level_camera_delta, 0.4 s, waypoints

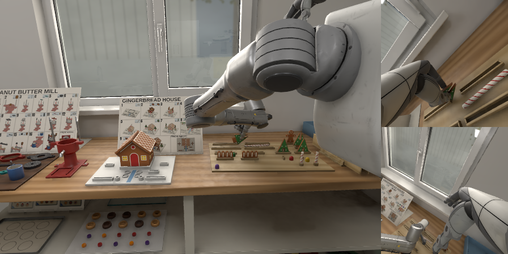R 388 -114 922, -30 94 13, -20 -19 96, 104, tips 9 -10 133, 25 112 135, 7 113 135, -11 113 131. L 256 374 1116, -18 97 15, -1 15 -99, 0, tips 16 -37 134, 17 -59 136, 7 -47 79, -11 -44 70. Base. Camera 1281, -1 27 96, 100 2 0

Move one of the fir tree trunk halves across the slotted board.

R500500500500500500500 L496497500501500515501t500498499i500501500m500500500r500500500 B500500500
